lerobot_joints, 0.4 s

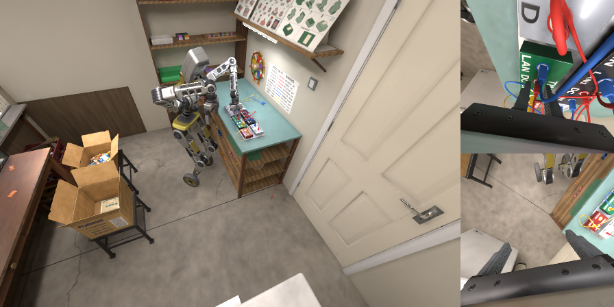R joints -16 135 38 99 -45 96 -147, 370 -282 1192, 0 0 -100, 0 100 0, 110. L joints -48 121 12 132 45 -16 47, 373 215 866, 38 -41 -83, 72 69 0, 25. Torso joints 395. Base. Camera 834 -1120 1882, -25 63 -73, 92 39 2
{"right_j1.pos": -15.5, "right_j2.pos": 134.7, "right_j3.pos": 38.5, "right_j4.pos": 98.5, "right_j5.pos": -45.0, "right_j6.pos": 96.5, "right_j7.pos": -147.2, "right_grip.pos": 100, "left_j1.pos": -47.9, "left_j2.pos": 121.4, "left_j3.pos": 11.8, "left_j4.pos": 131.5, "left_j5.pos": 44.8, "left_j6.pos": -16.3, "left_j7.pos": 46.7, "left_grip.pos": 23, "t1.pos": 394.6, "forward.pos": 0.0, "left.pos": 0.0, "turn_left.pos": 0.0}

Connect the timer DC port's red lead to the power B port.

{"right_j1.pos": -15.6, "right_j2.pos": 134.8, "right_j3.pos": 38.5, "right_j4.pos": 98.8, "right_j5.pos": -45.0, "right_j6.pos": 96.3, "right_j7.pos": -147.0, "right_grip.pos": 100, "left_j1.pos": -35.9, "left_j2.pos": 144.6, "left_j3.pos": 5.0, "left_j4.pos": 131.3, "left_j5.pos": 87.5, "left_j6.pos": -10.0, "left_j7.pos": 24.6, "left_grip.pos": 23, "t1.pos": 395.7, "forward.pos": 0.0, "left.pos": 0.0, "turn_left.pos": 0.0}
